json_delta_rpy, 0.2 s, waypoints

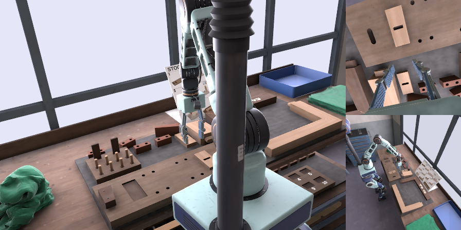R 458 -178 93, -3 1 -100, 10 100 0, 62. Base. Camera -449 490 731, 76 -49 -43, -56 -82 -7

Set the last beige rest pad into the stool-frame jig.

{"arm": {"position": {"x": 58.4, "y": -13.0, "z": -1.3}, "rotation": {"roll": -0.4, "pitch": -0.6, "yaw": 0.0}}, "base": {"forward": -0.1, "left": 0.0, "turn_left": 0.0}}
